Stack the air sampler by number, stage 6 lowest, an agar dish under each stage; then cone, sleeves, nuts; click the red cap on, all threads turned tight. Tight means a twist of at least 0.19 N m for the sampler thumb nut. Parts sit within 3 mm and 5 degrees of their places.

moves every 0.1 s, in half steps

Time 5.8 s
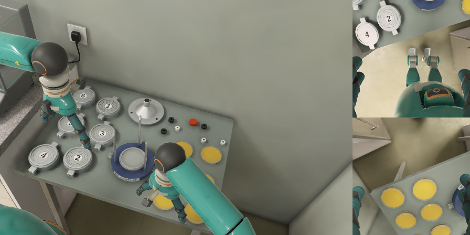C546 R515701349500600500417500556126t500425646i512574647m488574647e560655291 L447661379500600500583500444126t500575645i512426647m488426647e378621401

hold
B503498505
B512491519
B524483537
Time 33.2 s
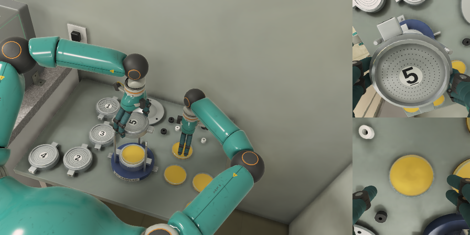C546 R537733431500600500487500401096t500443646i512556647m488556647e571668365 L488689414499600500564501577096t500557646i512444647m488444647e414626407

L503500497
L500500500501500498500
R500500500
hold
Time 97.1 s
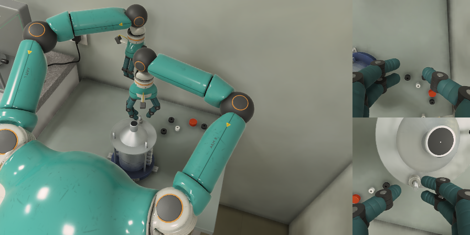C546 R494692428500600500401500489028t500477645i512522647m488522647e560642394 L484688473500600500547500588030t500524646i512477646m488477647e415635442

R555428474 L571570479500494500500
R580450464t500499500 L576576477500494500500
R597474456 L578578478502494501500
R603490452e581506422 L580576479502494501500
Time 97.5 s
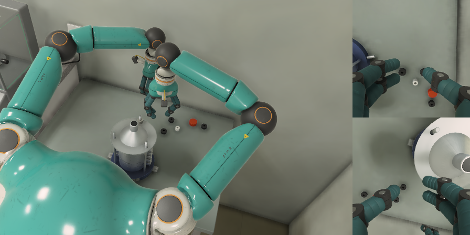C546 R512683420499600500401499489030t500476646i512523647m488523647e572638383 L501704469499600501543500590031t500524645i512477646m488477647e429642443

R603498452e575506415 L578576478501494498500
R603500452 L578576478501494498500
R603502452 L576578477500494500500
R603502452 L576578477500494500500
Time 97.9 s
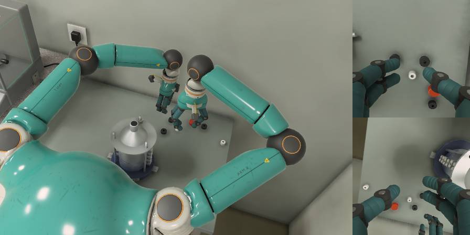C546 R534683410499600500401499489030t500476646i512523647m488523647e588641364 L517720464499600500539500592031t500524645i512477646m488477647e445652441

R599500455 L573572478501494498500
R589500459 L567564482501494498500
R566500470 L550548487
R541500481 L530530492
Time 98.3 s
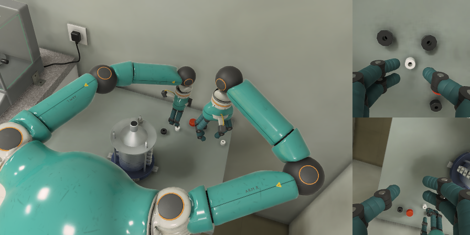C546 R551683402499600500401499489030t500476646i512523647m488523647e596645347 L530733461499600501536500593031t500525645i512477646m488477647e460663434

R519498493 L512514497
hold
hold
hold
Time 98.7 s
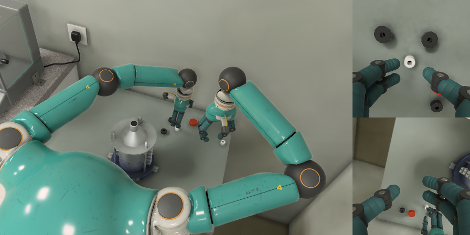C546 R552683402500600500401500489030t500476646i512523647m488523647e596645345 L531734460500600501536499593031t500524645i512477646m488477647e462665433

L502508501
L502518501500498500500
L501534498
L501542498
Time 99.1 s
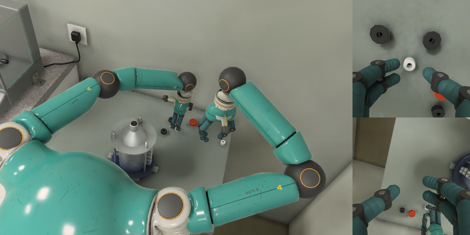C546 R552683402500600500401500489030t500476646i512523647m488523647e596645345 L531739460500600501536500593031t500525645i512477646m488477647e463667433

L500538500
L501526503
hold
L500504500
